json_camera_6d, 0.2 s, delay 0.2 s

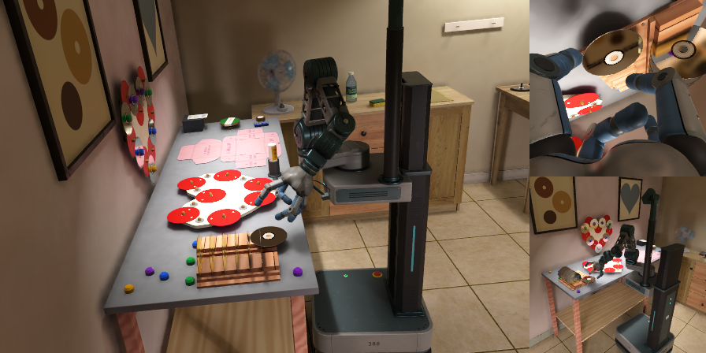R 35 106 1418, -60 78 20, -70 -38 -60, 130, tips 0 -74 158, 29 0 158, 0 74 158, 24 0 98. Base. Camera 793, -9 -91 -41
{"arm": {"position": [0.035, 0.106, 1.418], "rotation": [0.388, 0.498, -0.775, -0.702, -0.385, -0.599], "gripper": 0.130, "thumb": [0.000, -0.074, 0.158], "index": [0.029, 0.000, 0.158], "middle": [0.000, 0.074, 0.158], "ring": [0.024, 0.000, 0.098]}, "base": [0.000, 0.000, 0.000]}

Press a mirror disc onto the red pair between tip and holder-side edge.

{"arm": {"position": [0.026, 0.113, 1.418], "rotation": [0.011, 0.244, -0.970, -0.844, -0.518, -0.140], "gripper": 0.130, "thumb": [0.000, -0.074, 0.158], "index": [0.028, 0.000, 0.158], "middle": [0.000, 0.074, 0.158], "ring": [0.024, 0.000, 0.099]}, "base": [0.000, 0.000, 0.000]}
